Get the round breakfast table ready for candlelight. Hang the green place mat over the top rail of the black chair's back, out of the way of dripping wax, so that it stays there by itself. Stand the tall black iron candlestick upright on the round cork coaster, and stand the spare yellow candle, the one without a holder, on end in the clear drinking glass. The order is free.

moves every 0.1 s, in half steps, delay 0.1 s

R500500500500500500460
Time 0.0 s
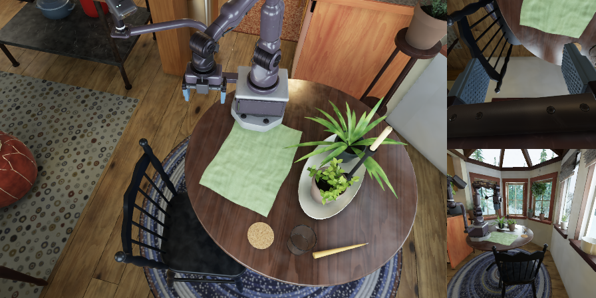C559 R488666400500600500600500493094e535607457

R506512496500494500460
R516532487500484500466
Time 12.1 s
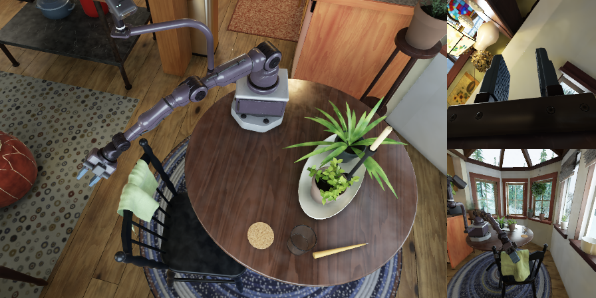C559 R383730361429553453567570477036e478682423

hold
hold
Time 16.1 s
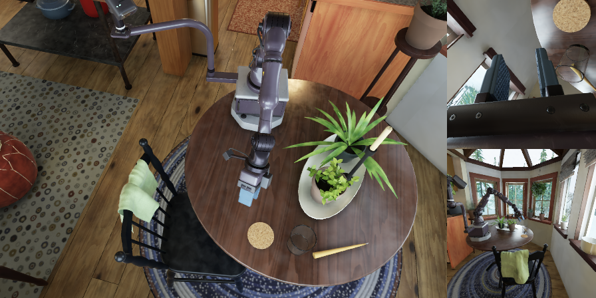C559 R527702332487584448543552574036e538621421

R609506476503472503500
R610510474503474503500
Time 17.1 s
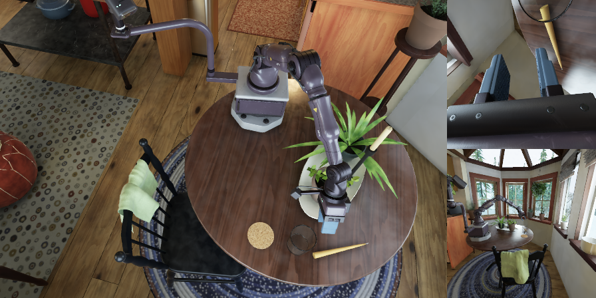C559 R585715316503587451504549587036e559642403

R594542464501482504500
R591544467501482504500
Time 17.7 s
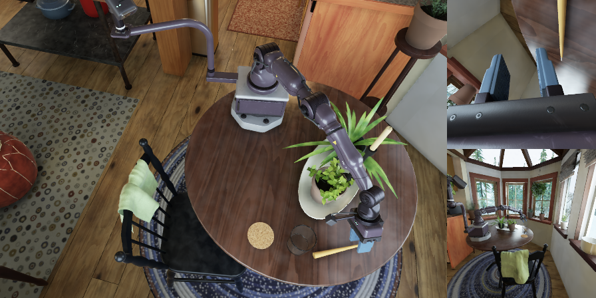C559 R611734309508588453485548587036e572674396

R509580527
R496564528500498500500
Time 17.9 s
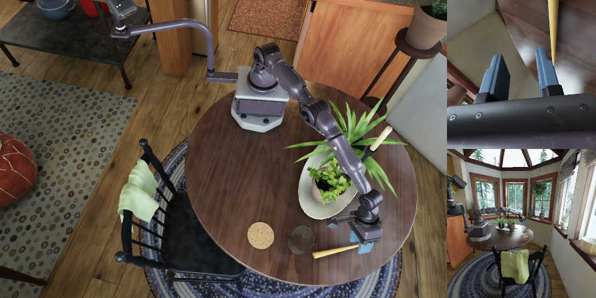C559 R613743312509588453483548586036e573676397

R492542523
R493522514
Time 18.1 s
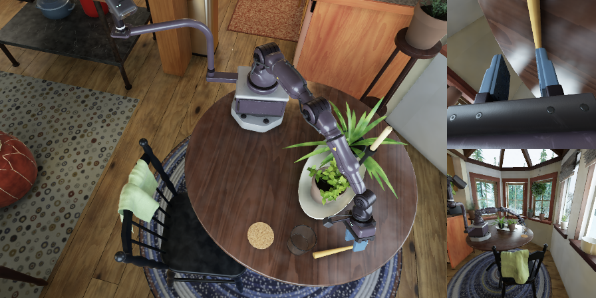C559 R612748314509588453483548586036e573675397

hold
hold
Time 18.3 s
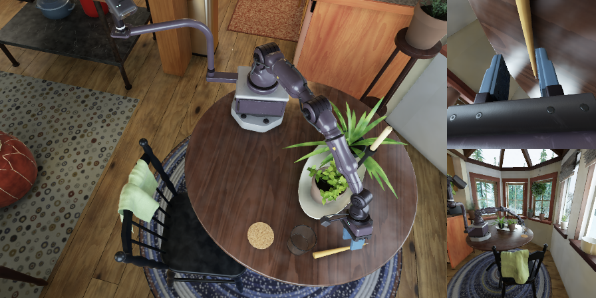C559 R611749315509588453483548586036e573674397

R500522500503500499500
R502544501506498500500
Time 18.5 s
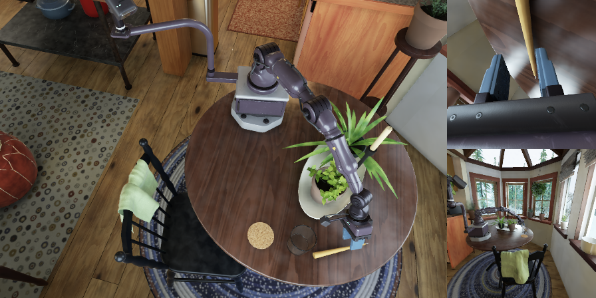C559 R611750315509588454483547587036e573675397

R504544495
R504532489500498500496
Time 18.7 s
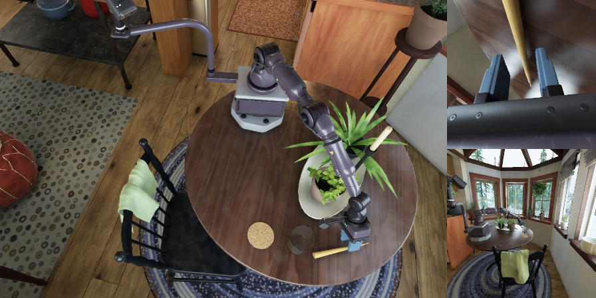C559 R612756315509589456482545587036e573682396

R503522492
R501512496500500500496
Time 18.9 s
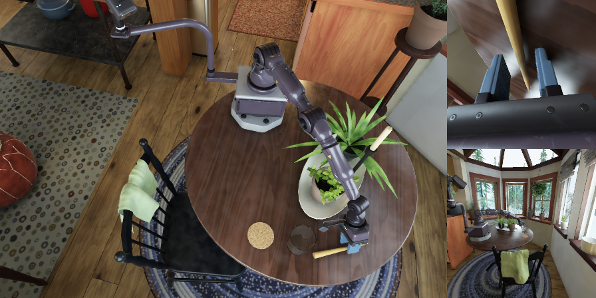C559 R612758314509589456482545587032e573687396

R501506496500500500496
R500506500500500500496
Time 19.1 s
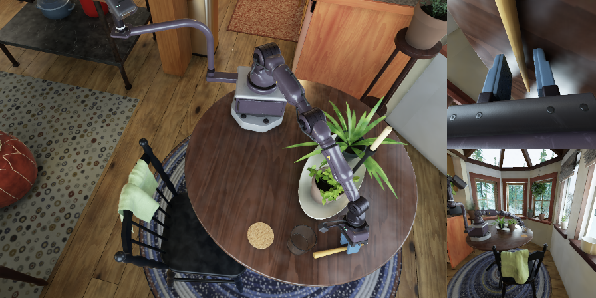C559 R612758313509589456481545587029e574689397

R498508512508500501496
R495508526518500504495
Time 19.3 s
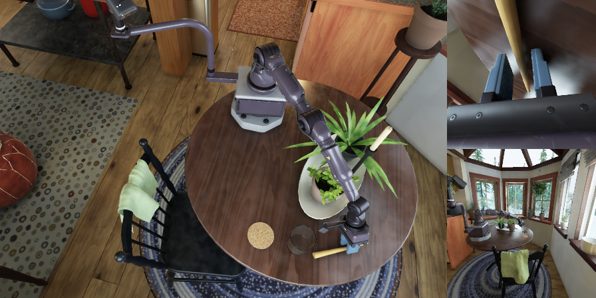C559 R612758314509590458481543588024e573689397

R495506530518502504500
R496506524516500504496
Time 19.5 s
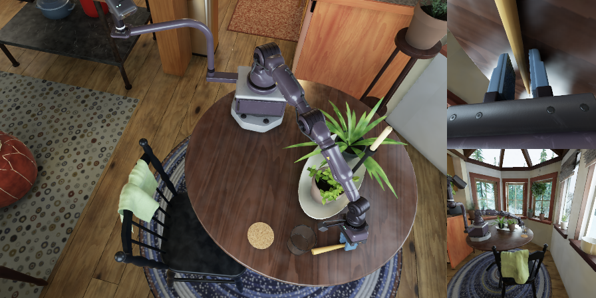C559 R611759317507593464481537591022e573688397

R497506514
R498510506504500501496
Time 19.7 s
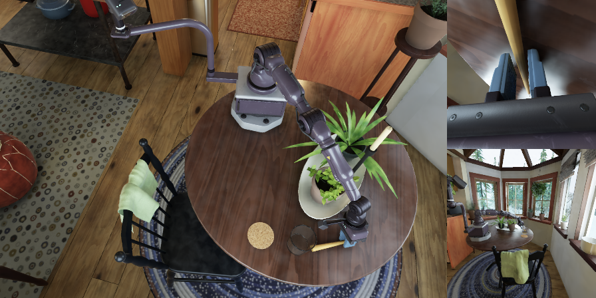C559 R611759319507594468480533592018e573688396

hold
R500506500500500500496
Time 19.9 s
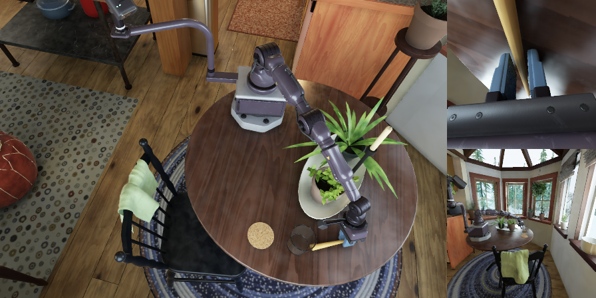C559 R611759319507595468480532593019e573689397

hold
hold
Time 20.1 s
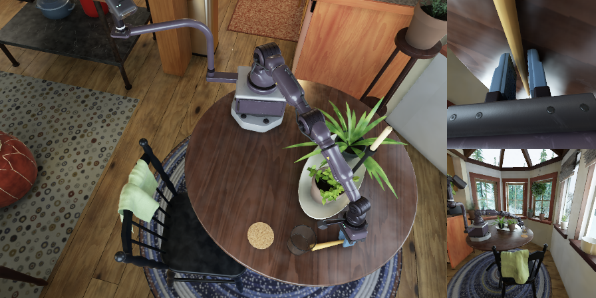C559 R611759319507595468480532593019e573689397

hold
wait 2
R500504500500500500494
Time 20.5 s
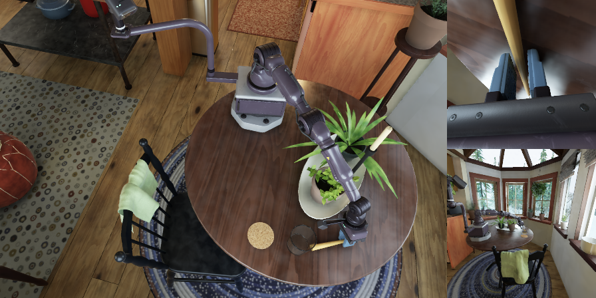C559 R611759319507595468480532593017e573689397

hold
hold
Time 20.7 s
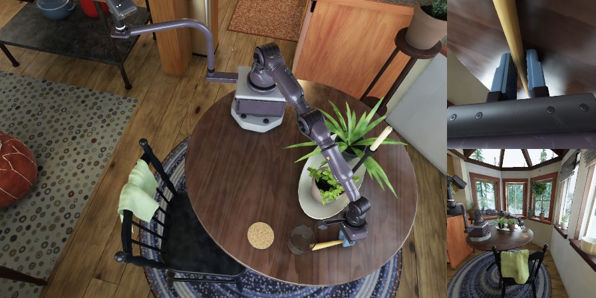C559 R611759319507595469480532593016e573689397

hold
hold
R503476491497504497500
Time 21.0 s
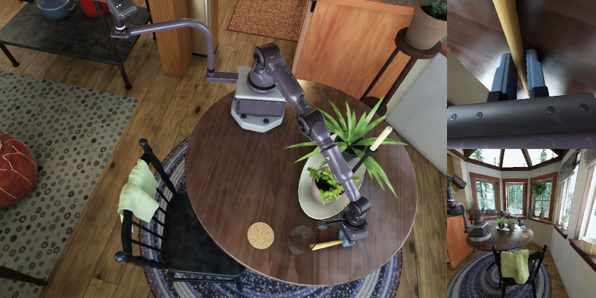C559 R611759319507595469480532593016e573689397

R509446482494508494500
R512416472491510490500
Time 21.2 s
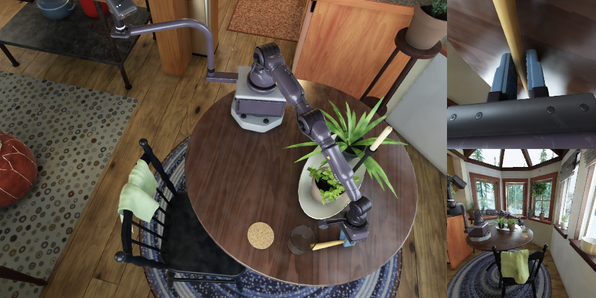C559 R612754317508594466484534593016e573686396

R510404472490512488500
R503400475487516484500
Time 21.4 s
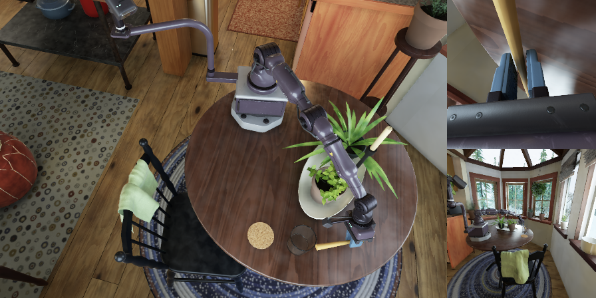C559 R613744314511592462490539592016e573680396

R495408483484520479500
R488420493483522477500
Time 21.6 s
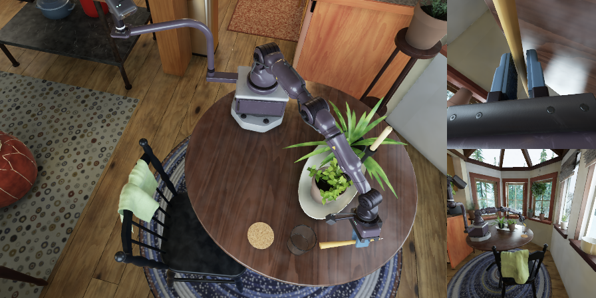C559 R613733312515589456500545590016e571669396

R483430500485522476500
R478436501485522476500
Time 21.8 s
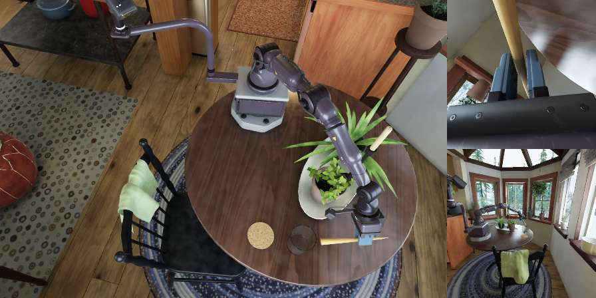C559 R611725312519584449512549586016e568658398

R480440501485522477500
R480444503485522477500
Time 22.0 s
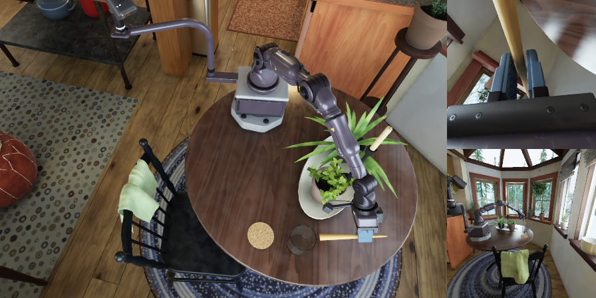C559 R608719312522579443524553582016e566650401

R478448503485522476500
R473452503486520474500
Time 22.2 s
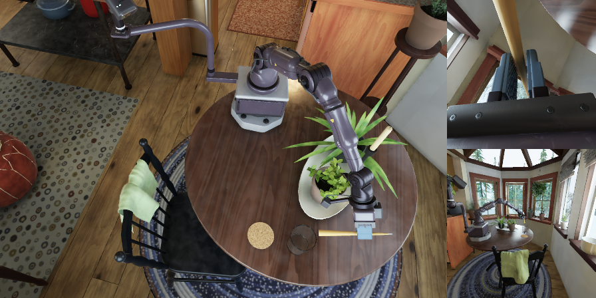C559 R606713312524573436535554576016e565644404

R471456504484520473500
R467462503484520473500
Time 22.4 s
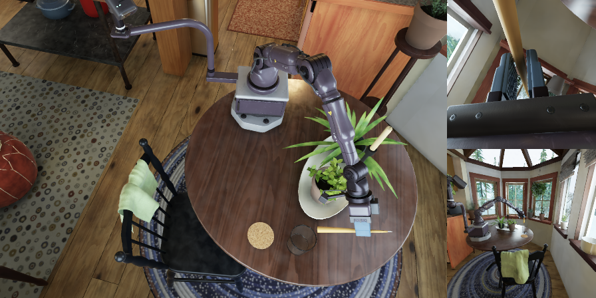C559 R603708313526567430547554570016e564639407

R468466505486520474500
R466470505486518474500
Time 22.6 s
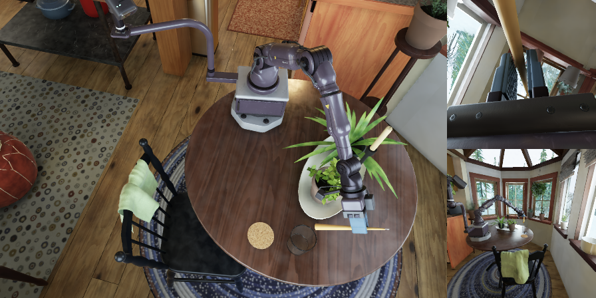C559 R599704314527560425557553563016e564635410

R464474506486518474500
R460478505486518474500
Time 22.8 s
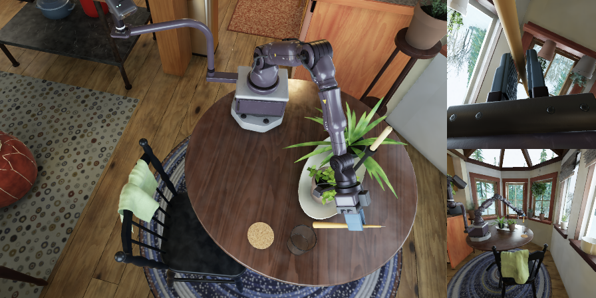C559 R595701314528553420567549556016e563633412

R462482505484516473500
R460486505485516471500
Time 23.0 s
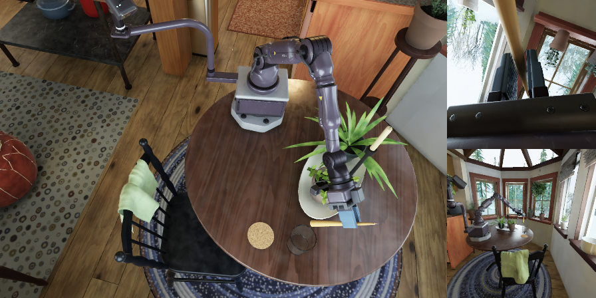C559 R591699315528545415575545548016e562631413

R463490503485516471500
R463494502485514471500
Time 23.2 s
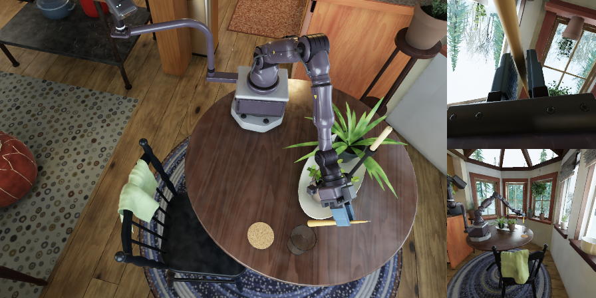C559 R587698315527537411583539541016e560630413

R461498501485514471500
R463502502484512469500
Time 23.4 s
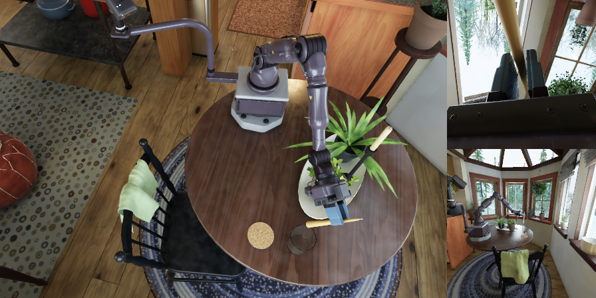C559 R582698315526529408588531535016e558631412

R464506500484510469500
R462510499483510470500
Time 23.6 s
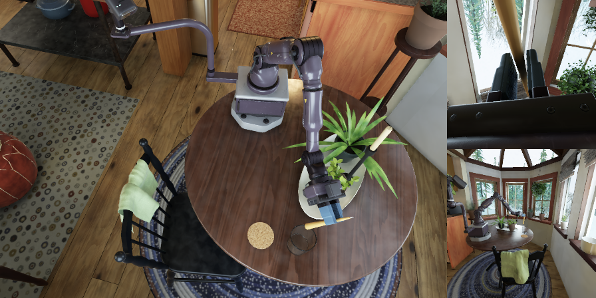C559 R578698315525520405593522529016e556632410

R464512500483510470500
R467510498484510473500
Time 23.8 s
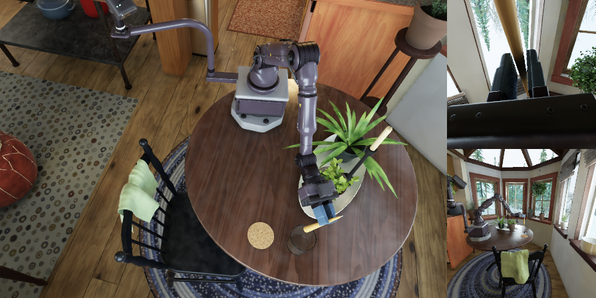C559 R574699315523511403596513524016e554635407

R471508498487508476500
R478506501492506482500
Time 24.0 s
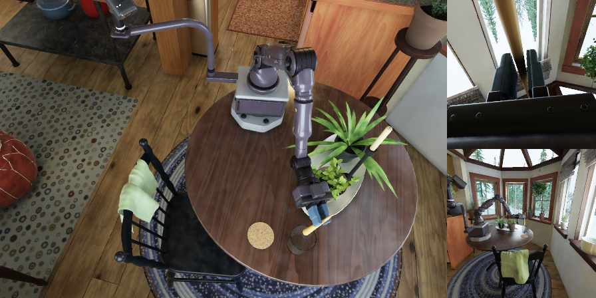C559 R571700315521504402598505521016e553637405

R485504501493504489500
R494502500496502494500
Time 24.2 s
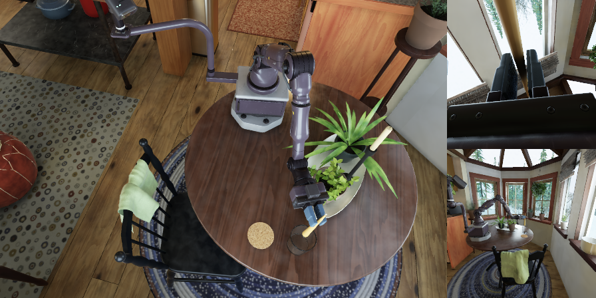C559 R569701315519501402598501519016e552638404

hold
R500500500
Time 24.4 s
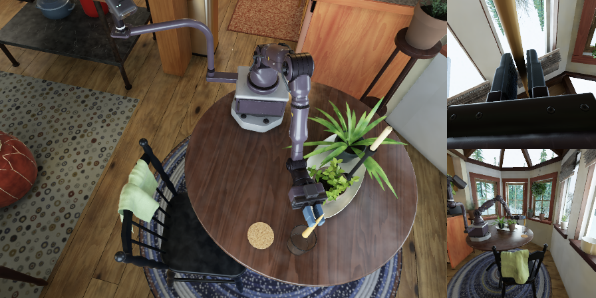C559 R569701315519500402598500519016e552638404

hold
R500504500
R500526500
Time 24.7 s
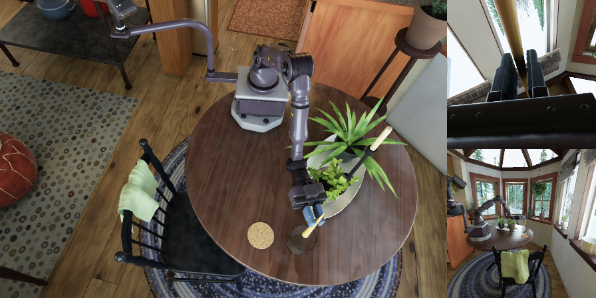C559 R569701315519500402598500519016e552639404

R500552500
R500568500
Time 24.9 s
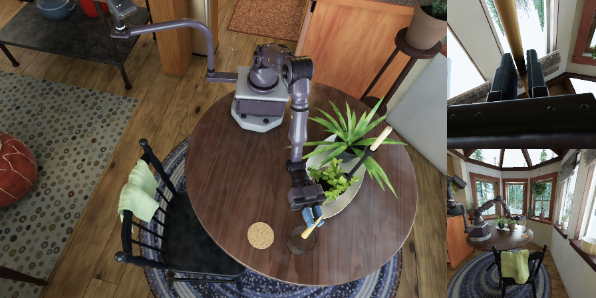C559 R569707315519500402598500519016e552643401

R500576500
R500568500
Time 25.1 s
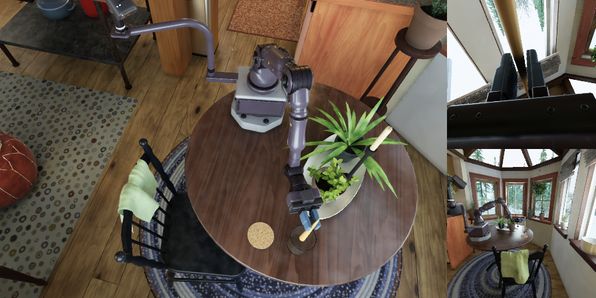C559 R569715315519499402598500519016e553649398

R500556500
R500544500
